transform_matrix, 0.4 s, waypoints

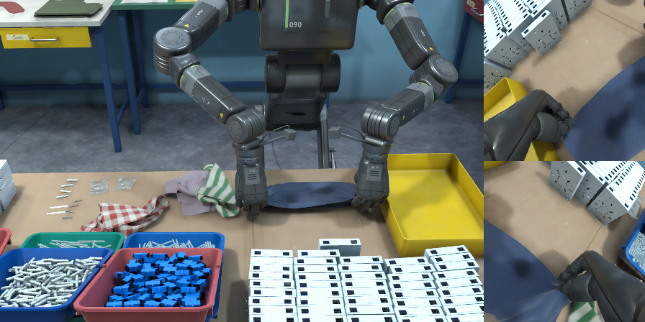R 529 -171 27, -43 3 -90, 90 9 -43, 0, tips 13 43 124, 23 51 126, 4 54 125, -13 46 122, -28 49 109. L 529 81 30, -44 -3 -90, -90 10 43, 0, tips 15 -41 125, 23 -51 126, 4 -49 126, -13 -47 122, -28 -49 109. Base. Camera 1562 -225 808, -85 1 -53, 2 100 -1
right matrix: -0.067 0.898 -0.435 0.529 0.996 0.087 0.026 -0.171 0.061 -0.431 -0.900 0.027; gripper: 0.000; thumb: 0.013 0.043 0.124; index: 0.023 0.051 0.126; middle: 0.004 0.054 0.125; ring: -0.013 0.046 0.122; little: -0.028 0.049 0.109
left matrix: -0.080 -0.897 -0.435 0.529 -0.995 0.101 -0.027 0.081 0.068 0.431 -0.900 0.030; gripper: 0.000; thumb: 0.015 -0.041 0.125; index: 0.023 -0.051 0.126; middle: 0.004 -0.049 0.126; ring: -0.013 -0.047 0.122; little: -0.028 -0.049 0.109
base: 0.000 0.000 0.000

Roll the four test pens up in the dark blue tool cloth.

right matrix: -0.067 0.894 -0.444 0.530 0.996 0.087 0.026 -0.170 0.062 -0.440 -0.896 0.025; thumb: 0.017 0.060 0.117; index: 0.020 0.038 0.120; middle: 0.004 0.050 0.123; little: -0.027 0.049 0.109
left matrix: -0.079 -0.894 -0.441 0.531 -0.995 0.101 -0.027 0.081 0.069 0.437 -0.897 0.028; thumb: 0.017 -0.061 0.117; index: 0.020 -0.039 0.121; middle: 0.005 -0.043 0.123; little: -0.028 -0.050 0.109
